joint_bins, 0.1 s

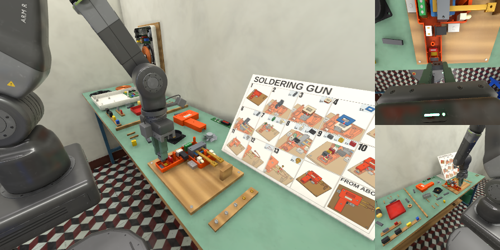R joints 14 34 118 0 28 -16, 361 -141 85, 0 0 -100, 5 -100 0, 25. Torso joints 487. Base. Camera 179 -540 402, 52 72 -47, 79 -61 -5

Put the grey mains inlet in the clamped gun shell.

127 130 129 128 124 131 0 128 128 128 128
